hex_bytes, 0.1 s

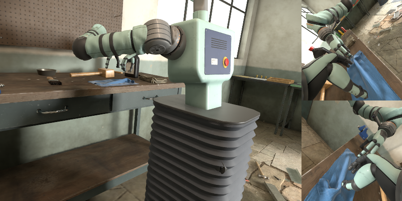R -134 116 1282, -3 100 -3, -71 -4 -70, 30, tips 13 17 105, 18 60 105, 3 61 105. L -214 98 1195, 3 100 3, -60 4 -80, 76, tips 13 5 104, 18 -83 105, 4 -84 105. Base. Camera 1085, 2 23 97, 100 -9 0

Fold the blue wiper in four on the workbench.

83C7C484B8008008009AD80080080080080080080080D8008008008008008008000E4800800800800800800800800800800800800
